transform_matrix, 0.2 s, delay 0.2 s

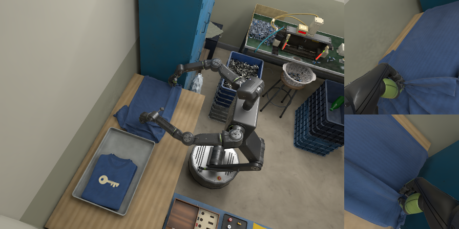R 605 -299 827, -36 0 -93, 93 -1 -36, 0, tips 16 48 120, 23 58 125, 3 57 125, -12 52 122, -28 54 110. L 703 155 851, -4 2 -100, -90 43 4, 0, tips 12 -50 120, 18 -58 126, 3 -54 125, -13 -49 121, -28 -50 109. Base. Camera 354 1055 2490, 9 -53 -84, -95 -30 9
right matrix: 0.008 0.931 -0.364 0.605 1.000 -0.009 -0.003 -0.299 -0.006 -0.364 -0.931 0.827; gripper: 0.000; thumb: 0.016 0.048 0.120; index: 0.023 0.058 0.125; middle: 0.003 0.057 0.125; ring: -0.012 0.052 0.122; little: -0.028 0.054 0.110
left matrix: -0.427 -0.904 -0.035 0.703 -0.904 0.426 0.021 0.155 -0.004 0.041 -0.999 0.851; gripper: 0.000; thumb: 0.012 -0.050 0.120; index: 0.018 -0.058 0.126; middle: 0.003 -0.054 0.125; ring: -0.013 -0.049 0.121; little: -0.028 -0.050 0.109
base: 0.000 0.000 0.000

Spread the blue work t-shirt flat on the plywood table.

right matrix: 0.008 0.931 -0.364 0.609 1.000 -0.009 -0.003 -0.298 -0.006 -0.364 -0.931 0.824; thumb: 0.019 0.068 0.109; index: 0.020 0.040 0.118; middle: 0.004 0.048 0.121; little: -0.028 0.055 0.110
left matrix: -0.425 -0.901 0.081 0.724 -0.905 0.424 -0.029 0.161 -0.008 -0.085 -0.996 0.840; thumb: 0.019 -0.071 0.109; index: 0.020 -0.036 0.117; middle: 0.004 -0.045 0.120
